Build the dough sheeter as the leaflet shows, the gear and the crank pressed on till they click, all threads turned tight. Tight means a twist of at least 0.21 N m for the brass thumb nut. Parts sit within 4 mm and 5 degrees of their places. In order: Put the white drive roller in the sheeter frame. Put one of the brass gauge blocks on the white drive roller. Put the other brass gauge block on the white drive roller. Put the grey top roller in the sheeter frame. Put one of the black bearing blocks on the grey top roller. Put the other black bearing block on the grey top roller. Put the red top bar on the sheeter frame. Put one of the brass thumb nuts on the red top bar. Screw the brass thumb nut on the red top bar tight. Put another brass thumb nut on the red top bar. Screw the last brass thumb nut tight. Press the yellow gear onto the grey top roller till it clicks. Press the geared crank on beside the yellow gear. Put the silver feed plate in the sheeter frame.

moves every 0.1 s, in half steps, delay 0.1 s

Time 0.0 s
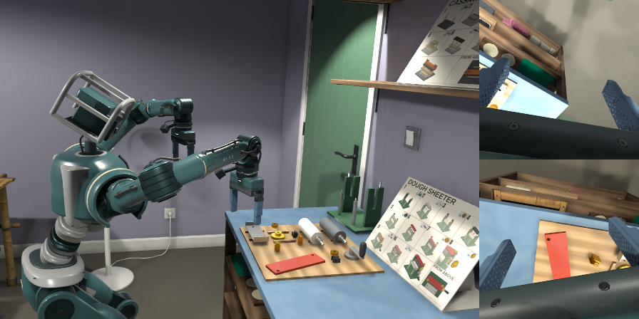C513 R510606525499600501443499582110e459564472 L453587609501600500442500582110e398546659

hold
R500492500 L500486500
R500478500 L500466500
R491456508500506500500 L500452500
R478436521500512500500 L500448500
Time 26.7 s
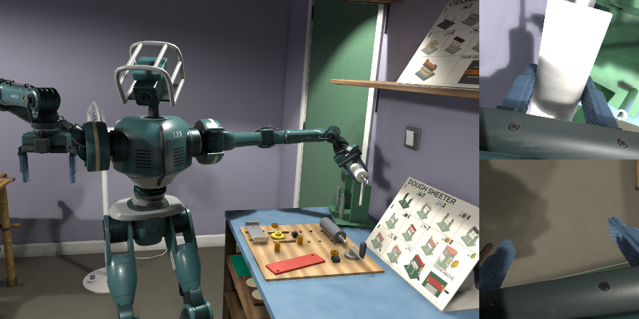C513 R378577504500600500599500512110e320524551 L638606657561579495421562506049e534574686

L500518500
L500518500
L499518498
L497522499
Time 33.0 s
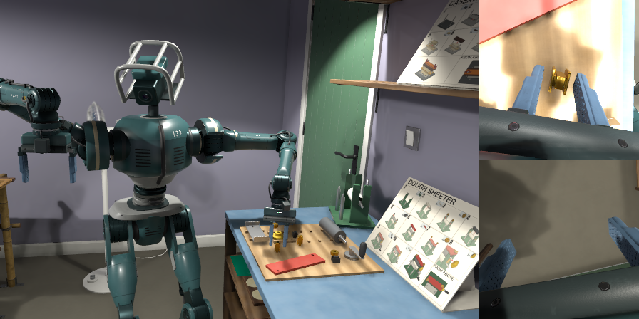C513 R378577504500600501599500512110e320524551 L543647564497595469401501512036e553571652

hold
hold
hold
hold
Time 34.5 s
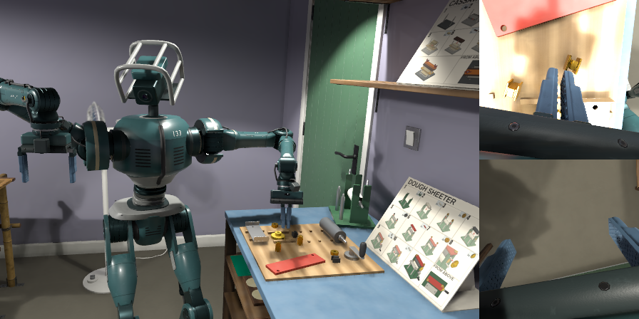C513 R378577504500600501599500512110e320524551 L553629572503595469400501493006e549569665

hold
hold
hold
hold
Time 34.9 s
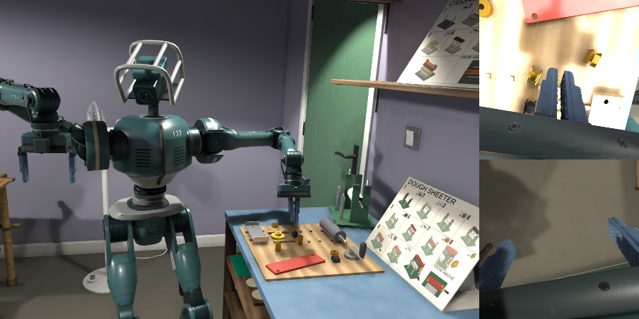C513 R378577504500600501599500512110e320524551 L557627574505595469401501487006e548569666

L496492498500502500500
L488488496500506500530
L471500488500514500500
L453520483500524500500
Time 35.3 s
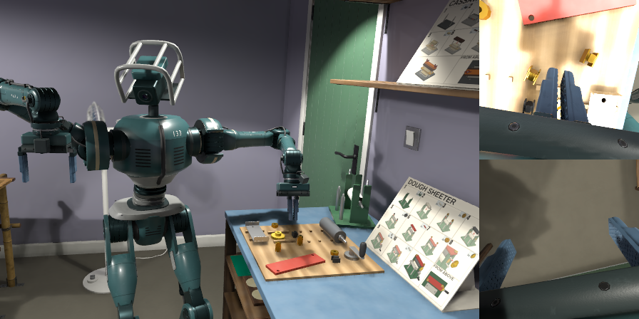C513 R378577504500600500599500512110e320524551 L554626573503595469400501492015e548569665

L444532479500528500500
L448534479500526500500
L465532482501516502500
L484528489501506502500
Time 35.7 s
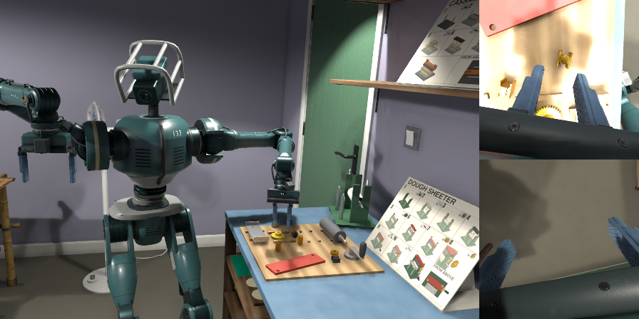C513 R378577504500600500599500512110e320524551 L544633569498595470400501509036e551570660

L497516495
hold
hold
hold
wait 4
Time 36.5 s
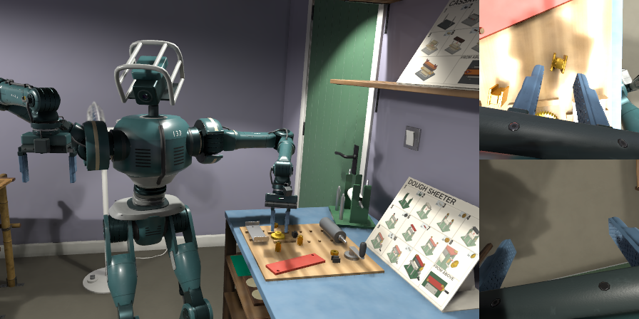C513 R378577504500600500599500512110e320524551 L544635568497595470400500510036e551570659

L500514496
L499530491
L497544485
L499548484499500498500
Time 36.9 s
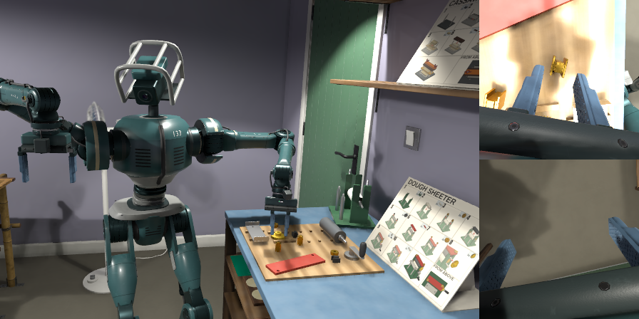C513 R378577504500600500599500512110e320524551 L544641566497595470400500510036e552571656

L499540487
L497524492
L501510497
L500504500
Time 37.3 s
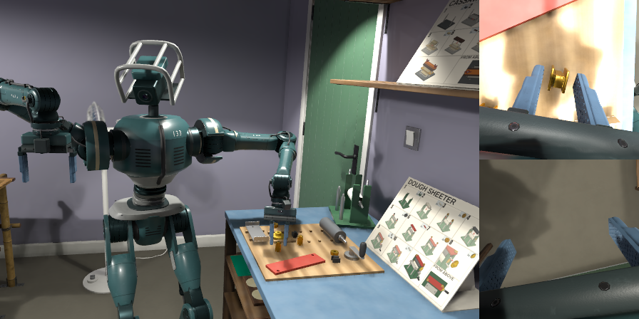C513 R378577504500600500599500512110e320524551 L544647565498595469400501510036e553572653

hold
L500500500500500500472
hold
hold
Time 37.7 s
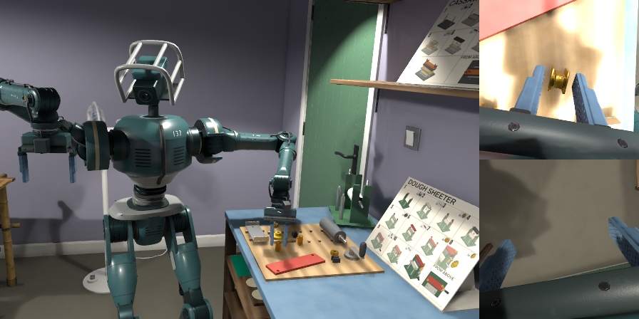C513 R378577504500600500599500512110e320524551 L544647565498595469400501509024e553572653

hold
hold
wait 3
L500488500
L500474500
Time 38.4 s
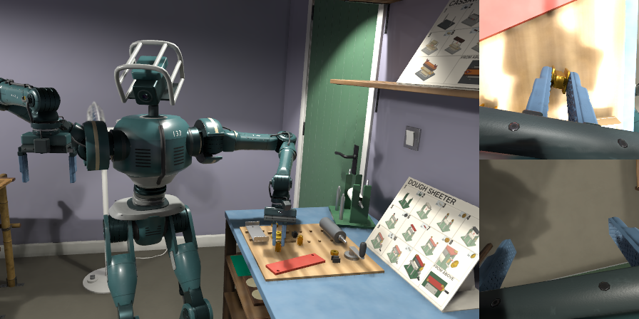C513 R378577504500600501599500512110e320524551 L544646565498595469400501509019e553572653

L506448506500498500500
L518430512500492500500
L540428529500480500500
L563440545500468500500
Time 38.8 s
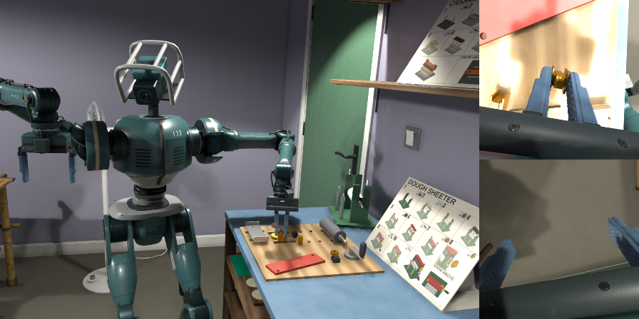C513 R378577504500600501599500512110e320524551 L548633568500595469400501503019e551570659

L579454556500462500500
L581464559500460500500
L581468559500460500500
L581468559500460500500e478504540
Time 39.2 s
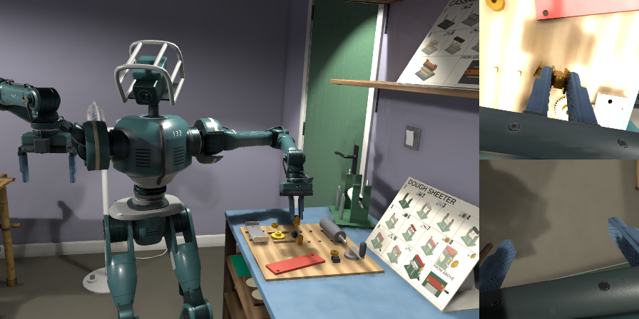C513 R378577504500600501599500512110e320524551 L564625580508595470403500474019e546569670

Re500504500 L581468559500460500500e481508534
L580468560500460500500e481506526
L580466560500460500500e485502521
L581468562502460499500e490504514
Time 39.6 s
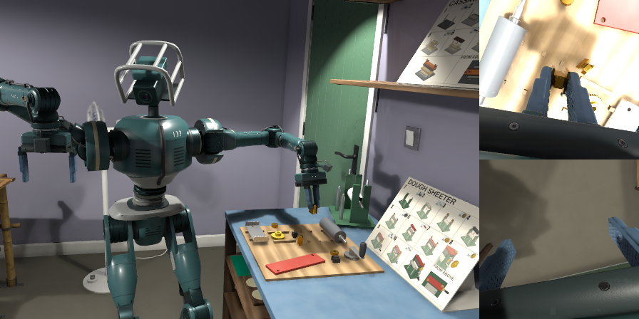C513 R378577504500600500599500512110e320524551 L581618593516595473415500448019e542570677

L581468559502460499500
L581468559500460500500
L581468562500460500500
L579466563501460497500
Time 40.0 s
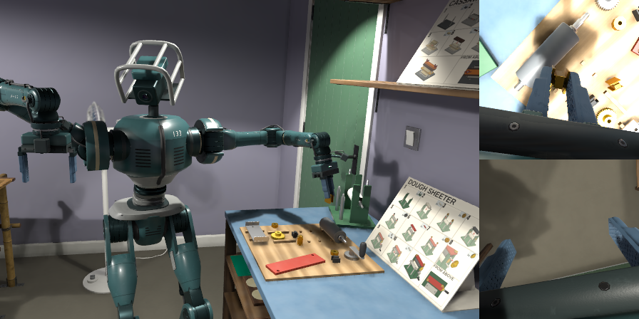C513 R378577504500600501599500512110e320524551 L598611606522595479434499425019e541570677

L578466562501460497500
L580466560502460499500
L580468560500460500500
L580468560500460500500
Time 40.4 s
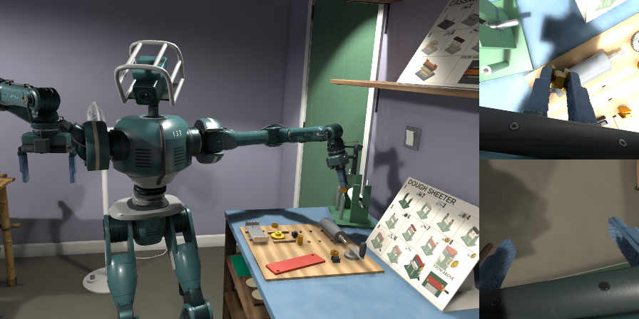C513 R378577504500600500599500512110e320524551 L614605619528595487458499409019e543569674

L578466562502460499500
L580468560502462499500
L571480554501466497500
L556496542501472497500
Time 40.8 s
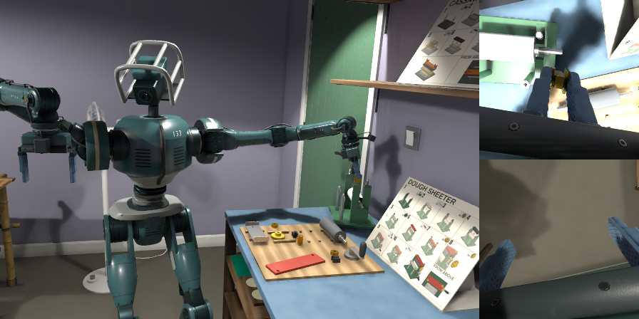C513 R378577504500600500599500512110e320524551 L630599632529595495484499401019e548567666

L532510524501482497500
L513520508
L503516501
hold
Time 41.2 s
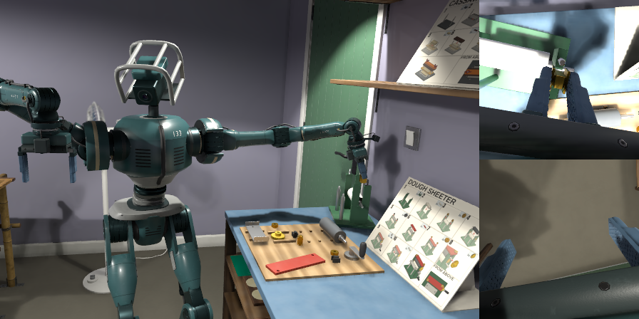C513 R378577504500600500599500512110e320524551 L634602636531595497493500400019e549567664

hold
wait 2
L499500498
L499504498
L499512498
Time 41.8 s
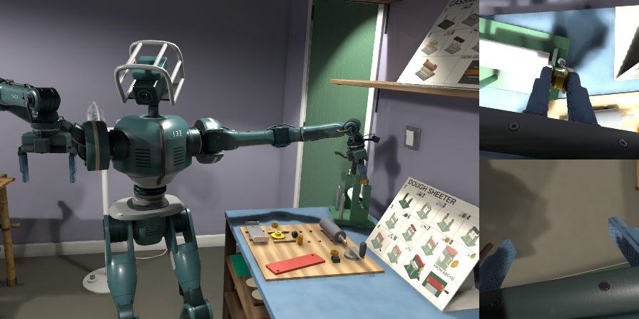C513 R378577504500600500599500512110e320524551 L634602635531595497492500400019e549567664

L499520498
L498536501501498502500
L498550501
L498576501
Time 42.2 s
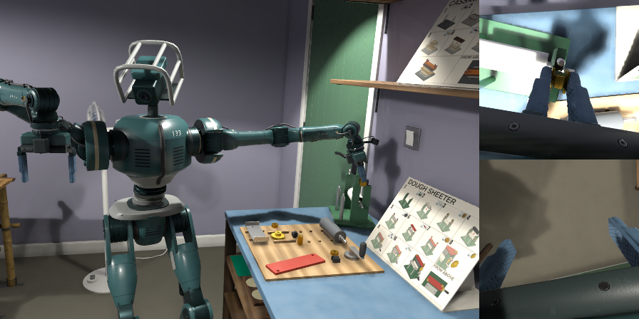C513 R377577504500600500599500512110e320524551 L634606635533594498493500400019e548568665

L501590502
L499558498
L500540500
L500526500
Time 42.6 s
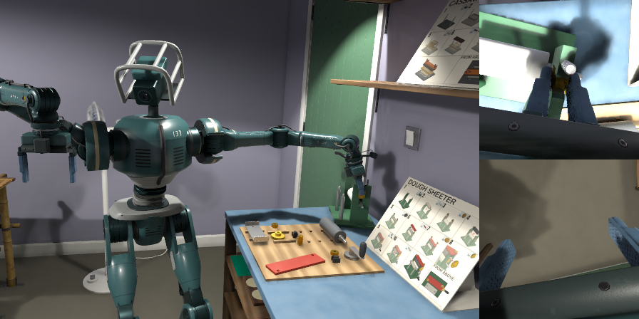C513 R378577504500600500599500512110e320524551 L634621635531595498493500400019e548569666

L499512498
hold
L499502498
hold
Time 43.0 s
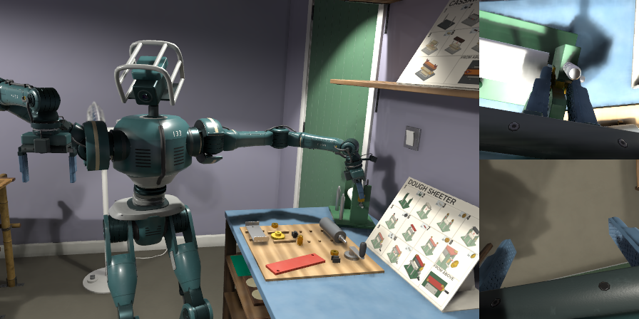C513 R378577504500600500599500512110e320524551 L634622635531595498493500400019e548569666

hold
L500500500500500500510
L500500500500500500508
L500500500
hold
L498492501
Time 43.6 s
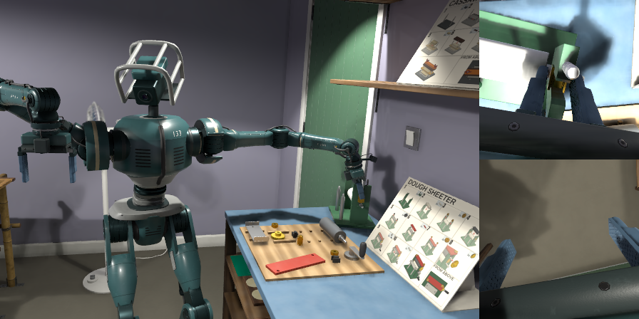C513 R378577504500600500599500512110e320524551 L634622635531595498493500400027e548569666

L493476500
L484450501
L473422503500502500500
L461404499500506500500
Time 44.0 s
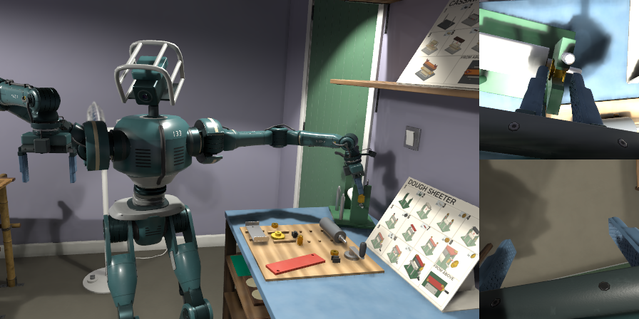C513 R378577504500600500599500512110e320524551 L631612635531595498493500400027e546568669

L451400491499512498500
L437418476498524497509
L422448460495540496500
L414484444493554497500e470508546
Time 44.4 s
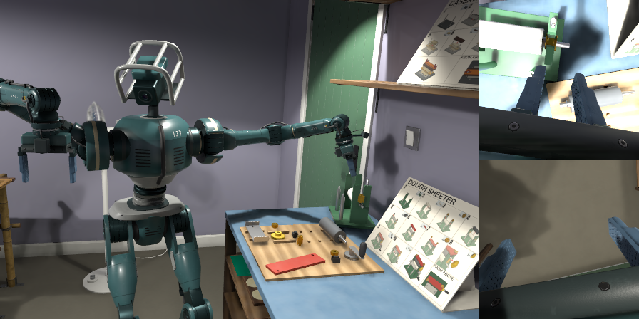C513 R378577504500600501599500512110e320524551 L618596631532594491476499403036e542567677

L415518436492560495500e469510544
L419546433492562495500e469510541
L422560434492564495500e472508535
Re499502498 L422566434491564497500e476510525
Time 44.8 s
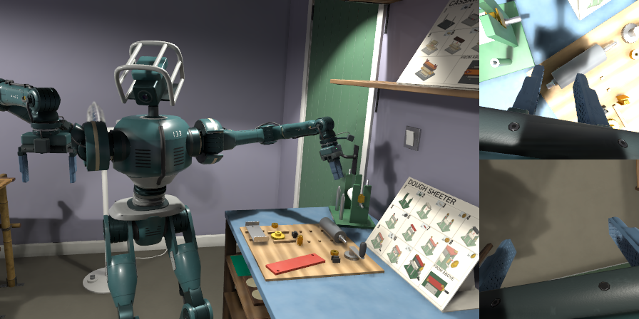C513 R378577504500600501599500512110e320524551 L601602617529592472437497423036e535569685

L422566434491564497500e480508520
L422566434490564495500e488510510
L423566436491562494500
L423566436491562494500
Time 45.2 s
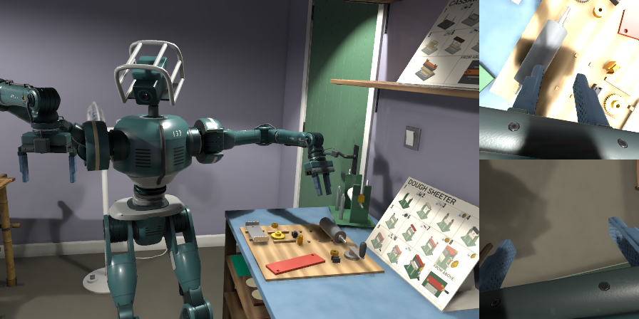C513 R378577504500600500599500512110e320524551 L585616603516589457409497458036e532571688

L421566437492562495500
L422564438491560497500
L426562441491558497500
L442556452492544495500
